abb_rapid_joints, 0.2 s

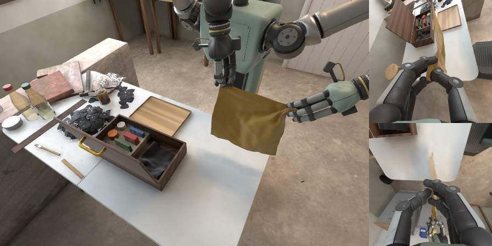R joints 145 1 -103 96 -51 44 11, 408 162 338, 9 26 -96, -97 -19 -14, 0, tips 0 -7 145, 23 -5 144, 0 10 149, -23 -1 144. L joints 40 137 -50 125 -7 57 139, 371 387 306, 41 -68 -61, -88 -12 -45, 0, tips 0 3 145, 23 5 144, 0 -11 149, -23 5 144. Torso joints 584. Base. Camera 885 418 729, -49 -46 -74, -64 77 -4
T_ROB_R: MoveAbsJ [144.5,0.8,-102.6,96.0,-50.9,43.8,11.0], vmax, fine, tool0;
T_ROB_R: g_MoveTo 0.0;
T_ROB_R: Set_thumb [0.0,-7.1,145.0];
T_ROB_R: Set_index [23.0,-5.0,143.9];
T_ROB_R: Set_middle [0.0,9.9,149.0];
T_ROB_R: Set_ring [-23.0,-0.5,144.5];
T_ROB_L: MoveAbsJ [39.8,137.0,-49.5,125.4,-6.7,56.9,138.6], vmax, fine, tool0;
T_ROB_L: g_MoveTo 0.0;
T_ROB_L: Set_thumb [0.0,3.1,144.8];
T_ROB_L: Set_index [23.0,4.7,143.9];
T_ROB_L: Set_middle [0.0,-11.3,149.1];
T_ROB_L: Set_ring [-23.0,4.7,143.9];
Set_torso [584.4];
Set_base [0.0,0.0,0.0];

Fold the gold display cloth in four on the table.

T_ROB_R: MoveAbsJ [143.8,0.0,-102.3,98.2,-49.6,42.6,9.3], vmax, fine, tool0;
T_ROB_R: Set_thumb [0.0,3.5,139.9];
T_ROB_R: Set_index [23.0,-5.0,143.8];
T_ROB_R: Set_middle [0.0,-2.1,144.1];
T_ROB_R: Set_ring [-23.0,-0.2,144.2];
T_ROB_L: MoveAbsJ [42.6,139.6,-49.9,126.5,-11.9,58.2,132.9], vmax, fine, tool0;
T_ROB_L: Set_thumb [0.0,-7.6,138.9];
T_ROB_L: Set_index [23.0,5.0,143.7];
T_ROB_L: Set_middle [0.0,2.1,143.5];
T_ROB_L: Set_ring [-23.0,5.0,143.7];
